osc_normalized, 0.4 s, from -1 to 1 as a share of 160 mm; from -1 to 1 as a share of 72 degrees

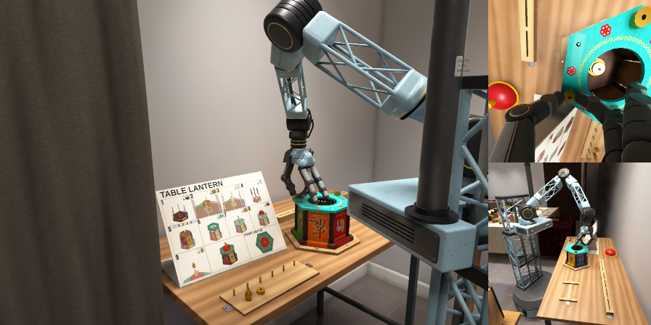R 621 165 981, 0 1 -100, -87 -50 0, 18, tips 0 -21 175, 30 108 170, 0 20 177, -30 98 175. Base. Camera -551 699 1377, 94 -26 -21, -27 -96 -2

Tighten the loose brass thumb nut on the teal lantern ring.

[-0.002, 0.000, 0.011, -0.001, -0.001, 0.313, 0.74, 0.000, -0.035, 0.010, 0.000, 0.000, 0.000, 0.000, 0.062, 0.023, 0.000, 0.000, 0.000, 0.000, 0.000, 0.000]
